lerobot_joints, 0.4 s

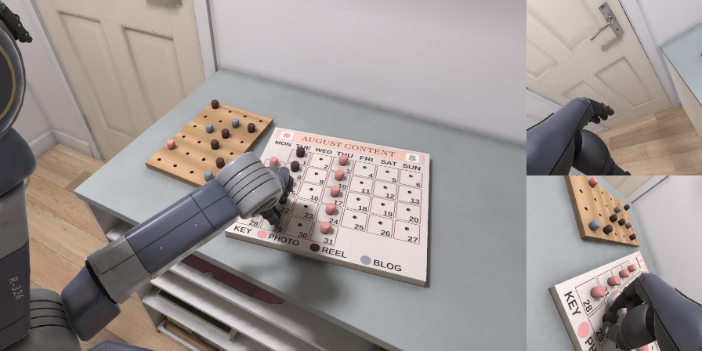R joints 7 -10 34 105 32 -65 -71, 366 -384 797, 10 -28 -95, 94 35 0, 5, tips 16 32 124, 16 60 125, 7 45 62, -10 43 56, -22 41 51. L joints 4 32 -2 108 2 -103 -1, 514 208 1006, 0 0 -100, -100 0 0, 96, tips 15 12 123, 21 -106 124, 4 -106 125, -13 -107 122, -28 -104 102. Torso joints 618. Base. Camera -80 -486 1353, 69 18 -70, 23 -97 -3
{"right_j1.pos": 6.9, "right_j2.pos": -9.9, "right_j3.pos": 34.2, "right_j4.pos": 104.6, "right_j5.pos": 32.1, "right_j6.pos": -65.2, "right_j7.pos": -70.5, "right_grip.pos": 5, "right_thumb_x.pos": 15.5, "right_thumb_y.pos": 32.0, "right_thumb_z.pos": 123.9, "right_index_x.pos": 15.7, "right_index_y.pos": 59.6, "right_index_z.pos": 125.2, "right_middle_x.pos": 6.8, "right_middle_y.pos": 44.7, "right_middle_z.pos": 62.4, "right_ring_x.pos": -10.0, "right_ring_y.pos": 42.9, "right_ring_z.pos": 55.7, "right_little_x.pos": -21.9, "right_little_y.pos": 41.4, "right_little_z.pos": 51.1, "left_j1.pos": 3.8, "left_j2.pos": 31.6, "left_j3.pos": -1.9, "left_j4.pos": 107.9, "left_j5.pos": 2.2, "left_j6.pos": -102.5, "left_j7.pos": -0.7, "left_grip.pos": 100, "left_thumb_x.pos": 15.0, "left_thumb_y.pos": 12.0, "left_thumb_z.pos": 123.1, "left_index_x.pos": 21.1, "left_index_y.pos": -105.7, "left_index_z.pos": 124.2, "left_middle_x.pos": 4.0, "left_middle_y.pos": -106.2, "left_middle_z.pos": 125.3, "left_ring_x.pos": -12.6, "left_ring_y.pos": -106.9, "left_ring_z.pos": 121.5, "left_little_x.pos": -28.2, "left_little_y.pos": -104.4, "left_little_z.pos": 102.2, "t1.pos": 618.4, "forward.pos": 0.0, "left.pos": 0.0, "turn_left.pos": 0.0}

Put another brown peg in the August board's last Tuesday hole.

{"right_j1.pos": 6.9, "right_j2.pos": -9.6, "right_j3.pos": 34.3, "right_j4.pos": 104.9, "right_j5.pos": 31.9, "right_j6.pos": -65.9, "right_j7.pos": -70.4, "right_grip.pos": 11, "right_thumb_x.pos": 15.5, "right_thumb_y.pos": 27.7, "right_thumb_z.pos": 124.1, "right_index_x.pos": 16.0, "right_index_y.pos": 63.4, "right_index_z.pos": 125.4, "right_middle_x.pos": 6.8, "right_middle_y.pos": 44.7, "right_middle_z.pos": 62.3, "right_ring_x.pos": -10.2, "right_ring_y.pos": 43.1, "right_ring_z.pos": 55.5, "right_little_x.pos": -21.6, "right_little_y.pos": 41.4, "right_little_z.pos": 51.1, "left_j1.pos": 3.8, "left_j2.pos": 31.6, "left_j3.pos": -1.9, "left_j4.pos": 108.0, "left_j5.pos": 2.2, "left_j6.pos": -102.6, "left_j7.pos": -0.7, "left_grip.pos": 100, "left_thumb_x.pos": 15.0, "left_thumb_y.pos": 12.0, "left_thumb_z.pos": 123.1, "left_index_x.pos": 21.1, "left_index_y.pos": -105.7, "left_index_z.pos": 124.2, "left_middle_x.pos": 4.0, "left_middle_y.pos": -106.2, "left_middle_z.pos": 125.3, "left_ring_x.pos": -12.6, "left_ring_y.pos": -106.9, "left_ring_z.pos": 121.5, "left_little_x.pos": -28.2, "left_little_y.pos": -104.4, "left_little_z.pos": 102.2, "t1.pos": 618.3, "forward.pos": 0.0, "left.pos": 0.0, "turn_left.pos": 0.0}
